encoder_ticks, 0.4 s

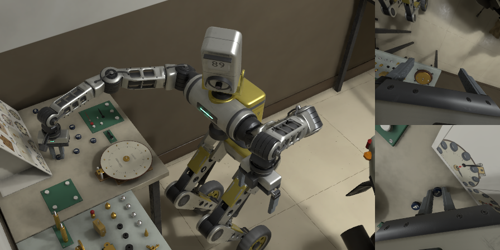R joints 100 28 -110 40 -72 87 -44, 607 -310 15, 0 0 -100, 81 -58 0, 22. L joints 0 143 4 67 140 -111 -11, 325 466 334, 0 0 -100, 0 100 0, 110. Torso joints 233. Base. Camera 1021 1009 1469, -45 -55 -70, -78 62 1
3191,2361,796,2500,1226,3043,1543,22,2050,3674,2094,2807,3640,786,1918,110,233,0,0,2048

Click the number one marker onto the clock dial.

3206,2361,798,2501,1226,3059,1545,0,2051,3673,2094,2807,3640,786,1918,110,233,0,0,2048
